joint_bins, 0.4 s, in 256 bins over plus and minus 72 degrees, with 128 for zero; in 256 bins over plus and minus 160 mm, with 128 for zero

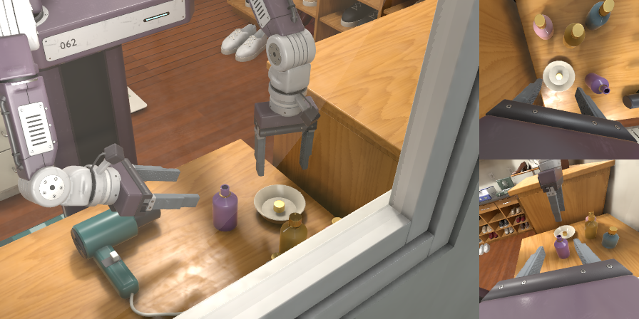R joints 16 80 73 69 71 29, 503 -74 926, 10 89 -44, 99 -11 0, 70. L joints -6 68 63 0 49 163, 548 134 908, 0 0 -100, -40 -92 0, 80. Torso joints 759. Camera 1204 -473 1666, -61 46 -64, 60 80 1

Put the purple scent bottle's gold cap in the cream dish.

done
